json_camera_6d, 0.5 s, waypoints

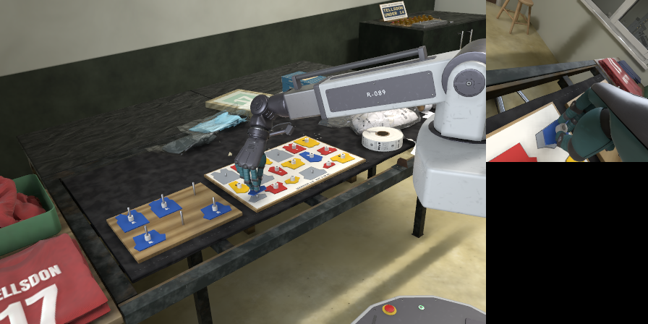R 39 68 1232, 8 89 44, -49 42 -76, 7, tips 15 37 122, 23 60 122, 7 57 123, -8 30 69, -17 31 61. Base. Camera 662, -8 -89 -44
{"arm": {"position": [0.039, 0.068, 1.232], "rotation": [0.866, 0.158, -0.475, -0.494, 0.420, -0.761], "gripper": 0.007, "thumb": [0.015, 0.037, 0.122], "index": [0.023, 0.060, 0.122], "middle": [0.007, 0.057, 0.123], "ring": [-0.008, 0.030, 0.069], "little": [-0.017, 0.031, 0.061]}, "base": [0.000, 0.000, 0.000]}

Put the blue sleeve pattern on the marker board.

{"arm": {"position": [0.041, 0.073, 1.236], "rotation": [0.848, 0.174, -0.501, -0.524, 0.415, -0.744], "gripper": 0.000, "thumb": [0.014, 0.041, 0.121], "index": [0.023, 0.059, 0.122], "middle": [0.006, 0.054, 0.122], "ring": [-0.008, 0.030, 0.068], "little": [-0.016, 0.031, 0.062]}, "base": [0.000, 0.000, 0.001]}
